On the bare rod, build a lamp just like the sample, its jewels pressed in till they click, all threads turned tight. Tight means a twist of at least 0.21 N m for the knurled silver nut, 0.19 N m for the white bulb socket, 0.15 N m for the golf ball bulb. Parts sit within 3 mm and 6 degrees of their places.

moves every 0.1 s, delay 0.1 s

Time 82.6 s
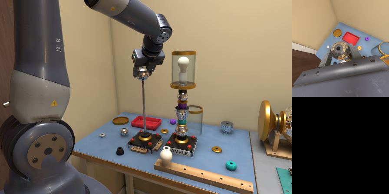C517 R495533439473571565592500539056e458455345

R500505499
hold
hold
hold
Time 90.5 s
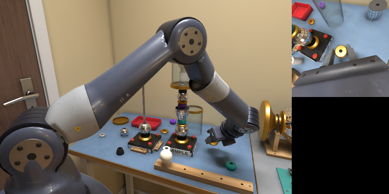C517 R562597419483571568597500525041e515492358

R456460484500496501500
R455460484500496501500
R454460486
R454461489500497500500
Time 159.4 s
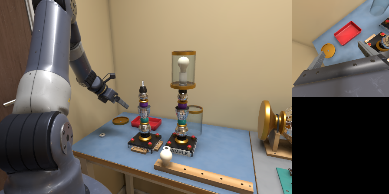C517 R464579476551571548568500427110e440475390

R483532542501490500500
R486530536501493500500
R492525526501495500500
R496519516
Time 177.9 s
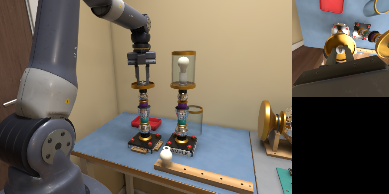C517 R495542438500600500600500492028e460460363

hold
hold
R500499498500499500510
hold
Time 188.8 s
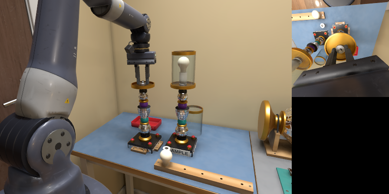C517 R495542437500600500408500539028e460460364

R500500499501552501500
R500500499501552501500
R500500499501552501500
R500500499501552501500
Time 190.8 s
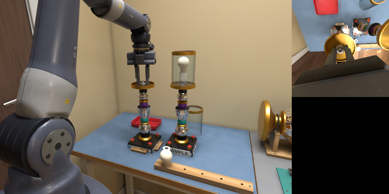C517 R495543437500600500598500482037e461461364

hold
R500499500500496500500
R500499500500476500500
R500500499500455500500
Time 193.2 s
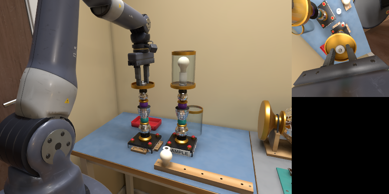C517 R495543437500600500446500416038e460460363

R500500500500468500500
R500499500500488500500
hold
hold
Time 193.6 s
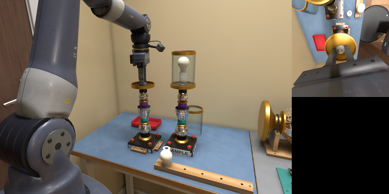C517 R495543437500600500482500402027e461461364

hold
R500499499500522500500
R500499499501544500500
R500499499501551500500
R500499499501551500500
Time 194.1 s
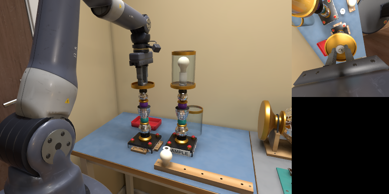C517 R495543438500600500436500423027e461461364

R500499499501552500500
R500499499501552500500
R500499499501552500500
R500499499501553500500
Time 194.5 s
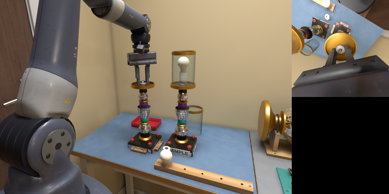C517 R495543438500600500402500481027e461461364

R500499499501552500500
R500499499501552500500
R500499499501552500500
R500499499501552500500
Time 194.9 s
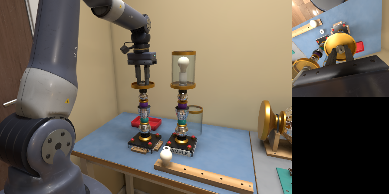C517 R495543437500600500417500556027e461461364

R500499499501552501500
R500499499501552501500
R499499499501553500500
R499500499501552500500
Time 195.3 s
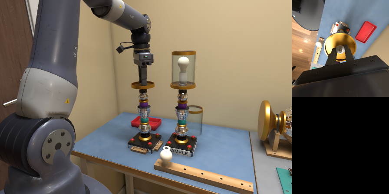C517 R495543437500600499492501600027e461461364

R499500499501551501500
R500500499502553501500
R500500499501552500500
R500500499501552500500
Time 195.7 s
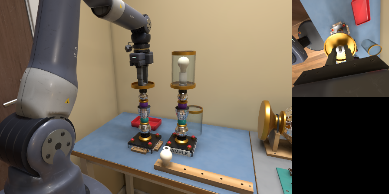C517 R495543437500600499565501576027e461461364

R500500499501552500500
R500500499501552500500
R500500499501551500500
R500500499501548500500
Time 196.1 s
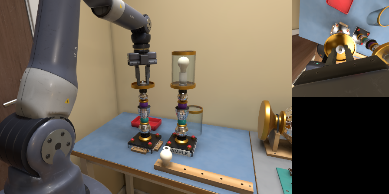C517 R495543437499600500598501518027e461461364

R500500500500530499500
R500500500500511499500
hold
hold
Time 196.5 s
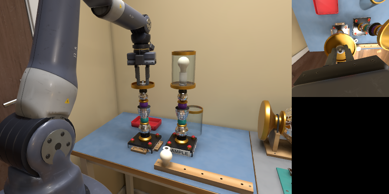C517 R495543437500600500598500481027e461461364

R500500499500499500510
hold
R500499500500500499500
hold
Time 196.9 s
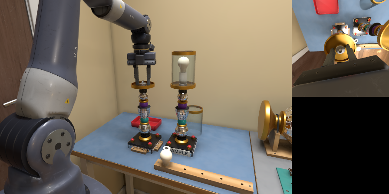C517 R495543437500600500598500482037e461461364

R500499499500496500500
R501500498500476500500
R501500499500455500500
R500499499500445500500
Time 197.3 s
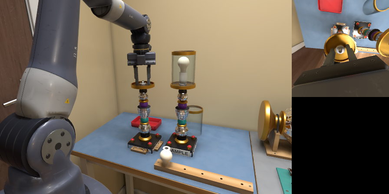C517 R495543437500600500599500517037e461461364

R500499499500444499500
R500499499500444499500
R500499499499443500500
R500499500499443500500
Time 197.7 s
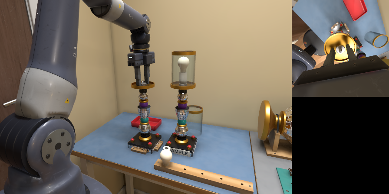C517 R495543437500600500562500579037e460460364

R500500500500443500500
R500500499500443500500
R500499498499444500500
R500499499499443499500
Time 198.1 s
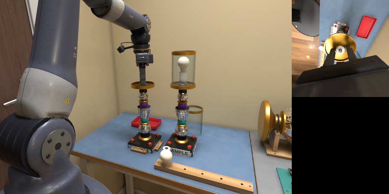C517 R495543437500600500481500598037e461461364

R500499500500443499500
R500499499500443500500
R500499499499443500500
R500500499499443500500
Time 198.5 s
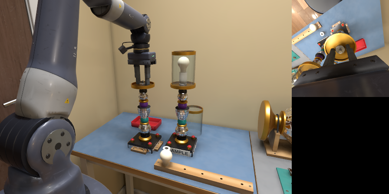C517 R495543437500600500408500539037e461461364

R500500499500444500500
R501500499500443500500
R500499499500443499500
R500499499499443499500
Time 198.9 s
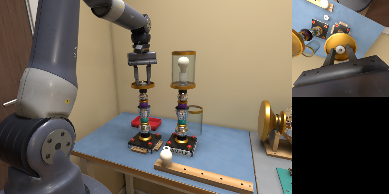C517 R495543437500600500406500467037e461461364

R500499499499443499500
R500500499500443500500
R500499499500447500463
R500499499500467500500
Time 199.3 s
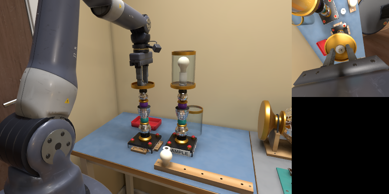C517 R495543437500600500472500404033e461460364

R500499499500488500500
R500500499
hold
hold
R500500499500522500500
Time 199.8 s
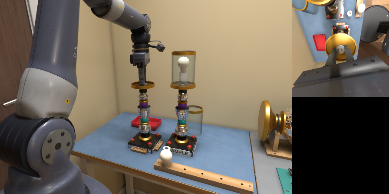C517 R495543437500600500483500402027e461460364

R500500499500544500500
R500500499500552500500
R500500499501553500500
R500500499501552500500
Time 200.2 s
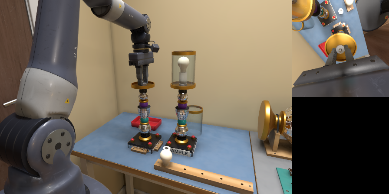C517 R495543437500600500436500423027e461461364

R500500499501552500500
R500500499501553500500
R500500499501552500500
R500500499501552500500
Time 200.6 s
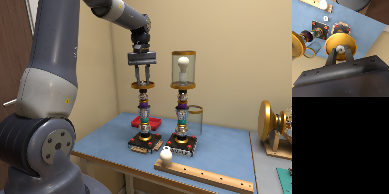C517 R495543437500600500400500501027e461461364

R500500499501552500500
R500500499501552501500
R500500499501553501500
R500500499501551501500
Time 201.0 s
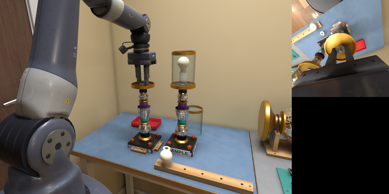C517 R495543437500600500430500572027e460461364

R500500499501552501500
R500500499501553501500
R500500499501553500500
R500500499501552500500
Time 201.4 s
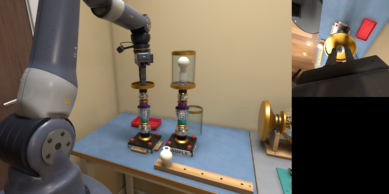C517 R495543437500600499501501600027e461461364

R500500499501552500500
R500500499501552500500
R500500499502552500500
R500500499502552500500
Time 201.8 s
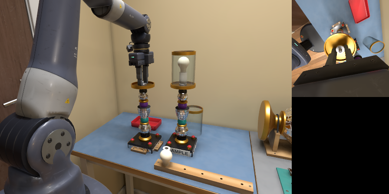C517 R495543437500600499572501570027e461461364

R500500499501552500500
R500500499501552500500
R500500499501548500500
R500500499500531500500
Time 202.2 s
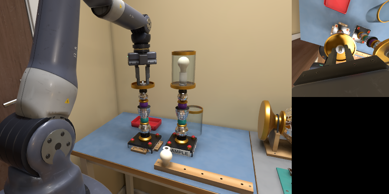C517 R495543437500600500600500499027e461461364

hold
hold
hold
R500500499500500500510
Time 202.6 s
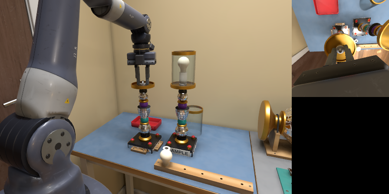C517 R495543437500600500598500482027e461461364

hold
hold
hold
R500499499500488499500
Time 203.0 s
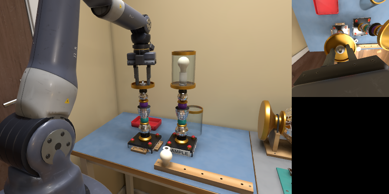C517 R495543437500600500598500482037e461461364

R500499499500466499500
R500500499500450500500
R500500499499444500500
R500499500499445500500
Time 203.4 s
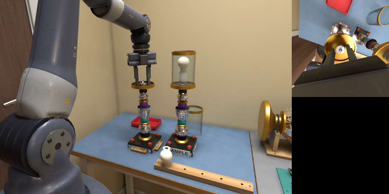C517 R495543437500600500589500545037e461461364

R500499500500445500500
R501500499500445500500
R500500498500445499500
R500499499500444499500
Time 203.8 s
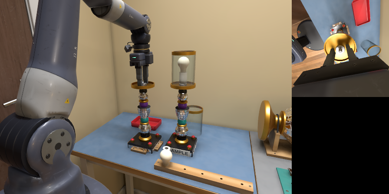C517 R495543437500600500527500596037e461461364

R500499499499444500500
R500499499499444500500
R500500500500445500500
R500500499500444500500
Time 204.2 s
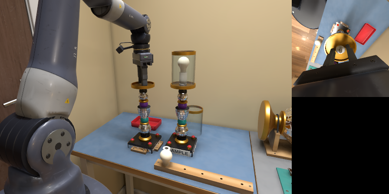C517 R495543437500600500455500589037e461461364

R500500499499445499500
R500499499499444499500
R500499499500444500500
R501499499500458500463
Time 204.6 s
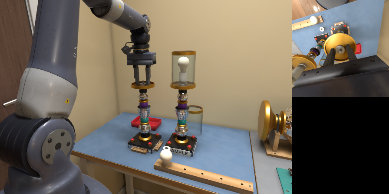C517 R495543437500600500401500517037e461461364

R501499499500479500500
hold
R500500499
hold
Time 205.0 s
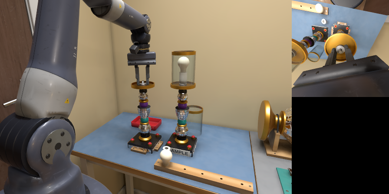C517 R495543437500600500400500498028e461461364

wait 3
R500500499500523500500
R500500499500545500500
R500500499500554500500
R500500499501554500500
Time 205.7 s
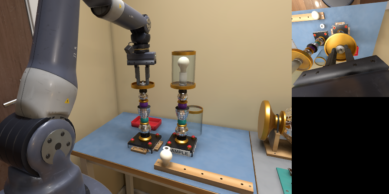C517 R495543437500600500405500531028e461461364

R500500499501555500500
R500500499501555501500
R500500499501554501500
R500500499501555501500
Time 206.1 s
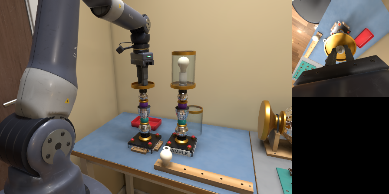C517 R495543437500600500467500595028e461461364

R500500499501554500500
R500500499501550500500
R500500499501532500500
hold
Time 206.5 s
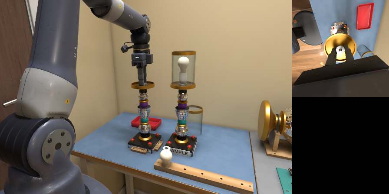C517 R495543437500600500540500592028e460461364

R501500499500503500500
hold
hold
R500500499500501500513
hold
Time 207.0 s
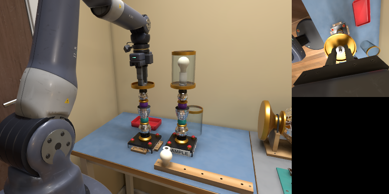C517 R495543437500600500544500590028e460461364

hold
hold
hold
hold
R500485499501496501500
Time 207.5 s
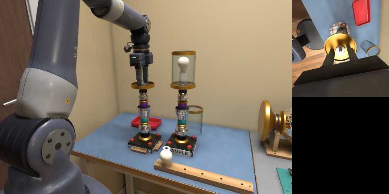C517 R495543437500600500545500589041e461461364

R499472498501491502500
R498470495501481503500
R496476493501470505500
R495486491500464507500
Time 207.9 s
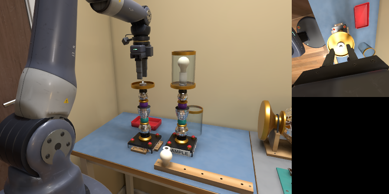C517 R494533436496600501525500597041e460459361

R495496488499462507500
R496505484499461506500
R496510480498460506500
R497515475497460505500
